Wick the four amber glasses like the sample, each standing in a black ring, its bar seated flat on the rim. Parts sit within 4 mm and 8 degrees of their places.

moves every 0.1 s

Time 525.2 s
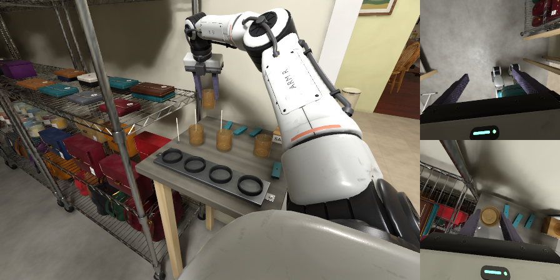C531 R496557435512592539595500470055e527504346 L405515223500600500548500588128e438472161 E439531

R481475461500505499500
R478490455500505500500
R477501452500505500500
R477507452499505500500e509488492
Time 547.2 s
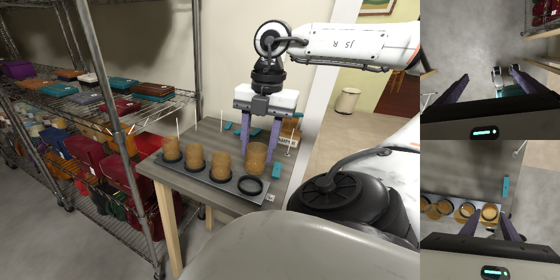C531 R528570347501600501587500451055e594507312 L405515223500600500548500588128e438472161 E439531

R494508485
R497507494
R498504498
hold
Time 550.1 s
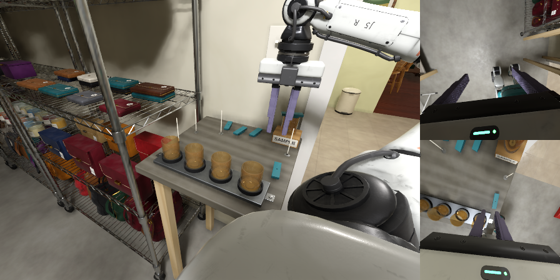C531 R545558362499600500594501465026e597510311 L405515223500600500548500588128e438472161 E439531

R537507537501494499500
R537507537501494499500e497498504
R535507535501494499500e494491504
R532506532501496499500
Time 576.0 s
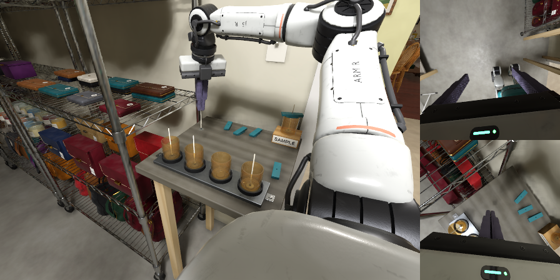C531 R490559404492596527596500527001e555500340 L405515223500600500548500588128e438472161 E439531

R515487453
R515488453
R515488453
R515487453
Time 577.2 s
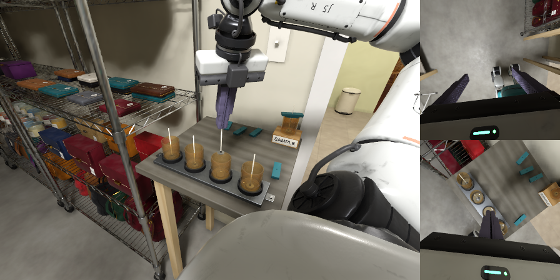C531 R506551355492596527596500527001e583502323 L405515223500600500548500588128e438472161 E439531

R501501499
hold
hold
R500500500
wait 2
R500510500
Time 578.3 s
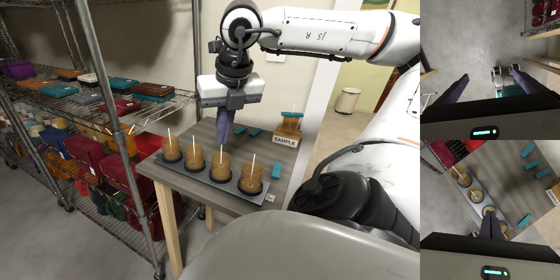C531 R506562355492596526596500527001e585506324 L405515223500600500548500588128e438472161 E439531

R500519499
R500510500
R500504500
R500501500
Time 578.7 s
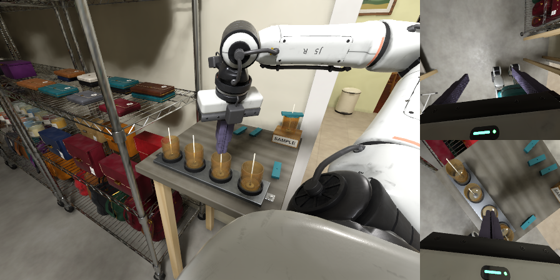C531 R506569354493596526596500527001e585506324 L405515223500600500548500588128e438472161 E439531

R500501500500500500519
hold
hold
hold
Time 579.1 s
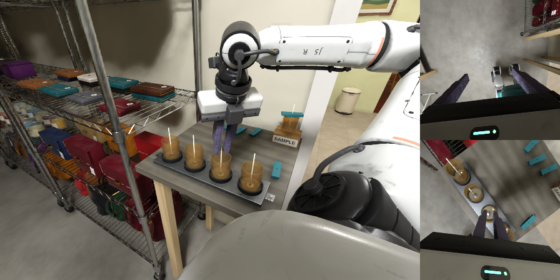C531 R506569354493596526596500527020e585506324 L405515223500600500548500588128e438472161 E439531

hold
hold
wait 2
R500491500
R501480500
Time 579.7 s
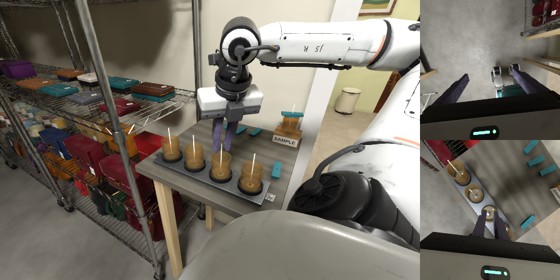C531 R506566354492596526596500527020e585506324 L405515223500600500548500588128e438472161 E439531

R504467500500502500500
R509461501499504500524
R523477503496509500500
R535500506493514501500
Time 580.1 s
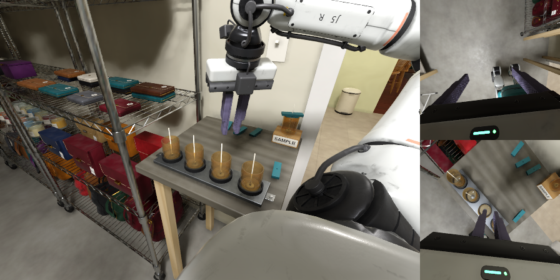C531 R513555356495597523599501517026e587504321 L405515223500600500548500588128e438472161 E439531

R539514507493517501500
R538520505493517500500
R537523505493517500500e513501480
R537523505493517500500
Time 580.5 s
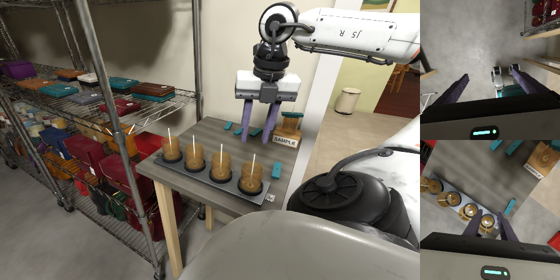C531 R528563358497599514600503494044e594507312 L405515223500600500548500588128e438472161 E439531

R537522505493517500500
R536523505493517500500
R534526505493516499500
R530527504494513499500
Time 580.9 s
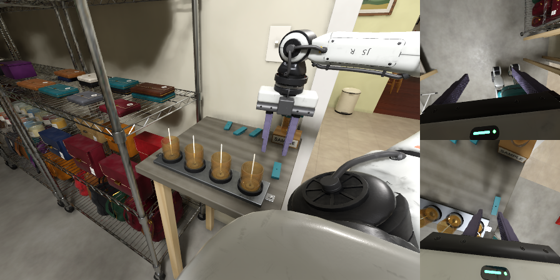C531 R545576361499600502594501466044e598508306 L405515223500600500548500588128e438472161 E439531

R520524503497508500500
R509518502
R503510500
R501505500
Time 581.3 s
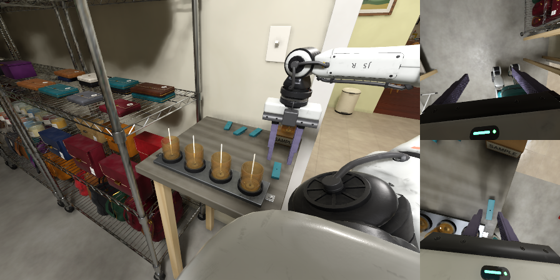C531 R549582361499600500592501462044e599510305 L405515223500600500548500588128e438472161 E439531

hold
hold
hold
R500505500500501499500
R500511500
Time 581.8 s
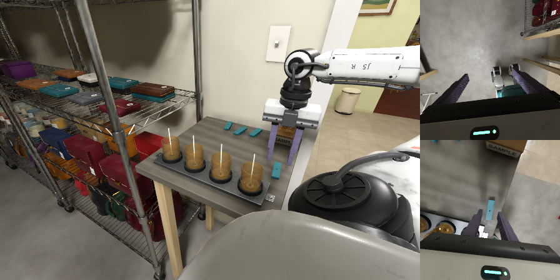C531 R550583361500600501592500461044e599510305 L405515223500600500548500588128e438472161 E439531

R500517500
R500519500499500500486
R500516500
R500511500500500500500
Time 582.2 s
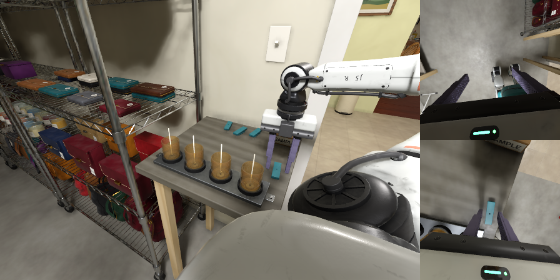C531 R550591361500600499592499461044e599511306 L405515223500600500548500588128e438472161 E439531

R500506500
hold
hold
R500499500500500500470
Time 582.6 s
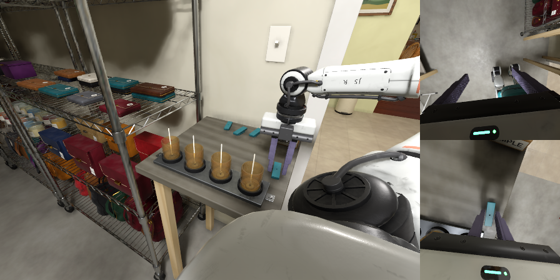C531 R550593361500600500592500461030e599511307 L405515223500600500548500588128e438472161 E439531

hold
hold
hold
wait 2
R500493500
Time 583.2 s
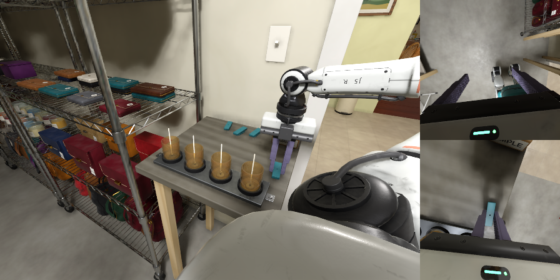C531 R550592361500600500592500461021e599511307 L405515223500600500548500588128e438472161 E439531

R499484500
R498473499500501500500
R495463498500502500500
R490458495500503500500
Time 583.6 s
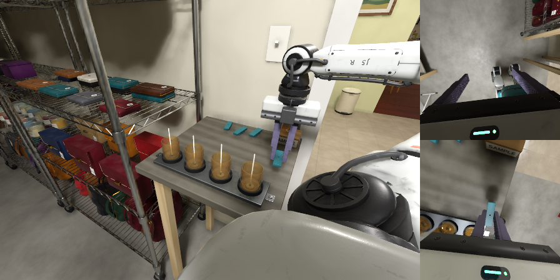C531 R548578361500600500591500459021e599509305 L405515223500600500548500588128e438472161 E439531

R486457492500504500500
R480458490500504500500
R475462487499504500500
R471469486499504501500
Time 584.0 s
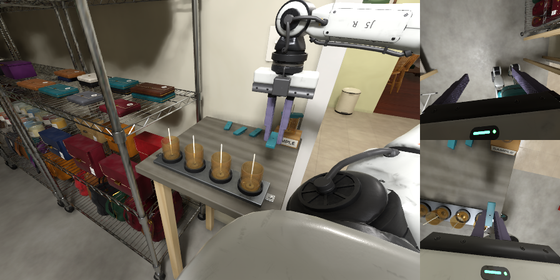C531 R539561355501600500589500453021e595503306 L405515223500600500548500588128e438472161 E439531

R471477486500504501500
R480491490
R490503495
R495506498
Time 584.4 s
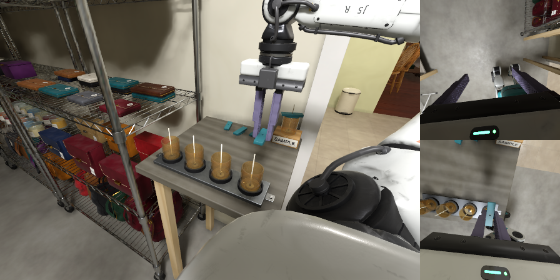C531 R531557352500600500587500451021e592500308 L405515223500600500548500588128e438472161 E439531

R498503499
R499501499
R500501500
R500501500
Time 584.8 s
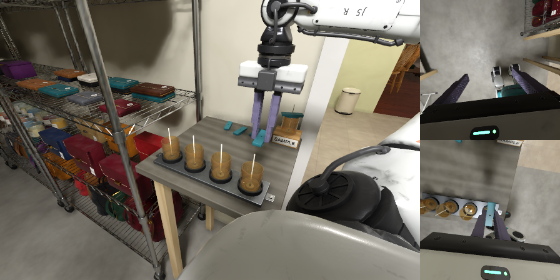C531 R531558351500600500587500451021e592500309 L405515223500600500548500588128e438472161 E439531

hold
hold
R495501492e501505503
R491502483e503511506
R489505480
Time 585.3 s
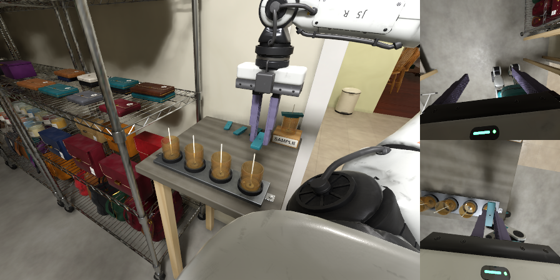C531 R529558348500600501587500451021e593502310 L405515223500600500548500588128e438472161 E439531

R489509482
R493514489
R498518496
R500521500
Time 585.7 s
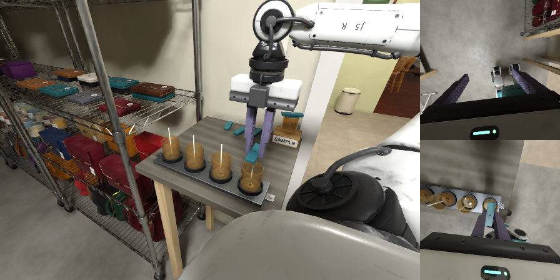C531 R526564343500600500587500451021e593503310 L405515223500600500548500588128e438472161 E439531

R500521501
R500519500
R500516500
R500509500
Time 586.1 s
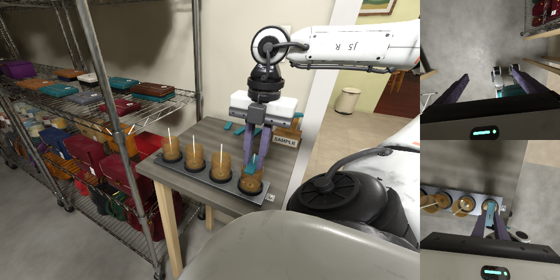C531 R526573343500600500587500451021e594505311 L405515223500600500548500588128e438472161 E439531

hold
hold
R500500500500500500513
hold
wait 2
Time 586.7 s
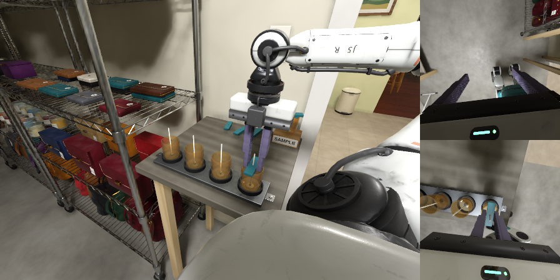C531 R526574343500600500587500451033e594505311 L405515223500600500548500588128e438472161 E439531

hold
hold
R500496500
R500488500
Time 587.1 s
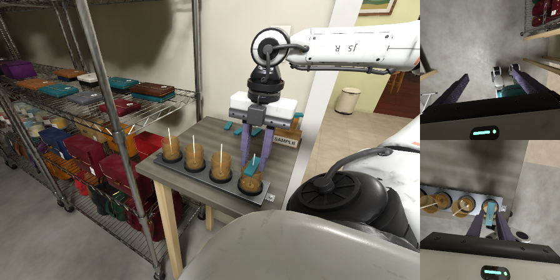C531 R526572343500600500587500451034e594505311 L405515223500600500548500588128e438472161 E439531

R501476501
R501463504
R504464515500501499510
R508478532501502499500e491493508
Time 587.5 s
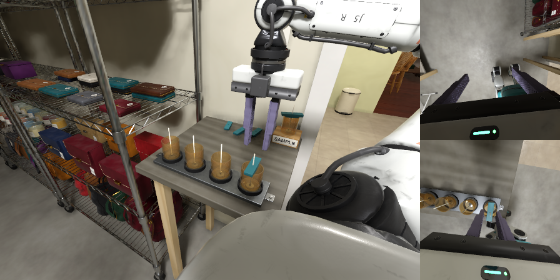C531 R527558348500600501587500450034e592503312 L405515223500600500548500588128e438472161 E439531

R511495545502503499500
R513507550502504498500
R513513551503504498500
R514515551503504498500
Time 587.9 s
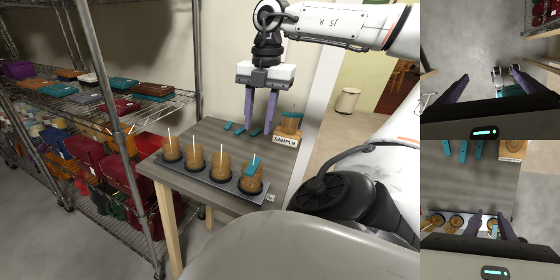C531 R532561369502600503584500445044e588504318 L405515223500600500548500588128e438472161 E439531

R514515551503504498500
R513515551504504498500
R513516551504504498500
R513515551503504498500
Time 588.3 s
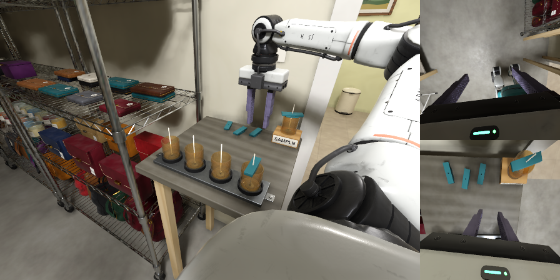C531 R538567391505600506580500440044e583508328 L405515223500600500548500588128e438472161 E439531

R513515552503504498500
R513515552504504498500
R512517550504503498500
R511520546503503498500
